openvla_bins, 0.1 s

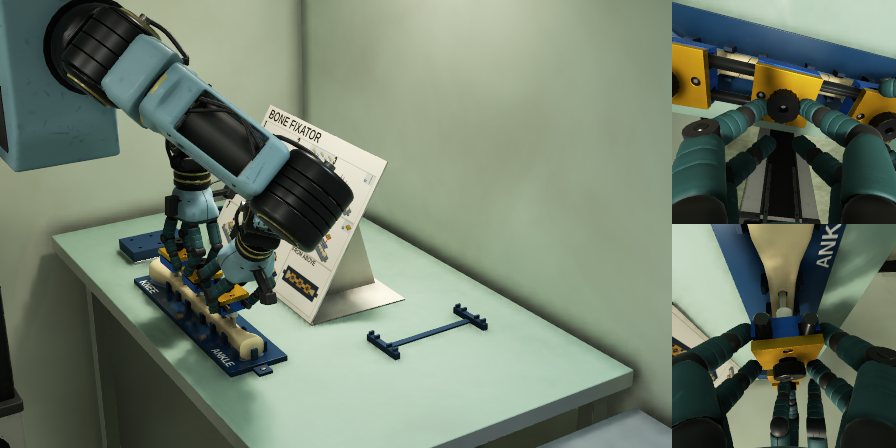R -169 110 1623, -34 57 75, -85 15 -50, 49, tips 19 -32 131, 19 33 131, -19 29 130, -19 -28 130. L -238 65 1680, -5 95 32, 69 26 -67, 22, tips 19 18 131, 19 -20 132, -19 -15 130, -19 15 130. Base. Camera 795, 0 -93 -37

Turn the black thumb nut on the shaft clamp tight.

128 128 128 128 128 128 77 128 130 128 128 126 128 128 126 128 128 130 128 127 127 131 127 166 143 15 128 128 128 128 128 128 128 128 128 128 128 128 128 128 128
